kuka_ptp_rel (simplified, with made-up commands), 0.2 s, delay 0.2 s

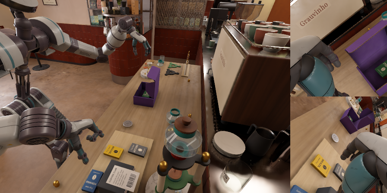R joints 51 84 -32 113 110 -55 -72, 601 -413 175, 34 -4 -94, 12 99 1, 73, tips 21 -6 153, 22 122 154, 9 54 93. L joints 57 48 -3 116 57 -95 10, 683 380 304, 9 -1 -100, -96 27 -9, 68, tips 22 -14 153, 30 -102 154, 6 -102 155. Torso joints 483. Base. Camera 853 -775 693, -9 82 -57, 99 12 1

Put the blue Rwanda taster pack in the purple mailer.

R: PTP_REL {A1 -1.59, A2 -0.25, A3 -0.95, A4 -1.43, A5 0.74, A6 1.46, A7 -2.88}
R: GRIP(73.4)
L: PTP_REL {A1 -0.04, A2 0.02, A3 0.05, A4 -0.01, A5 0.03, A6 0.02, A7 -0.03}
L: GRIP(68.6)
